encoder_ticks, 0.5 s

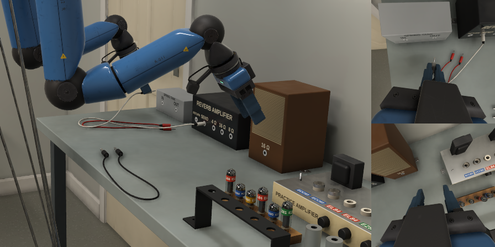R joints 20 -3 122 6 -87 -10, 494 -341 1047, 54 -8 -84, -15 -99 0, 50. L joints 20 4 102 15 -84 -33, 532 315 969, 43 -12 -89, -26 -97 1, 9. Torso joints 811. Base. Camera -308 -1471 1392, 47 84 -26, 88 -48 4
2276,2014,3440,2118,1059,1938,50,2271,2092,3210,2222,1094,1673,9,811,0,0,2048

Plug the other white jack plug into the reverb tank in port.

2277,2014,3441,2119,1059,1937,50,2318,2202,3068,2171,1157,1784,0,811,0,0,2048
